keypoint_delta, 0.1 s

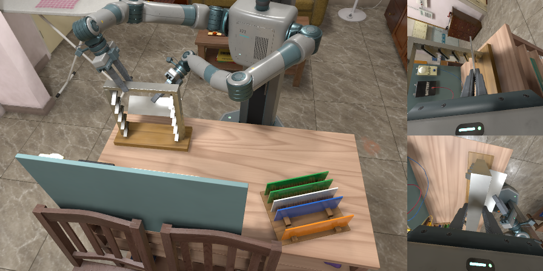R -344 776 941, 34 94 -6, 14 1 99, 44. L -273 961 1044, -68 45 -57, 8 82 56, 4. Base. Camera 1110, -3 76 65, 100 4 0

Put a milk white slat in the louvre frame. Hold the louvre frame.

R499510501500502510497501490 L497511483500497497500504502 B500500500
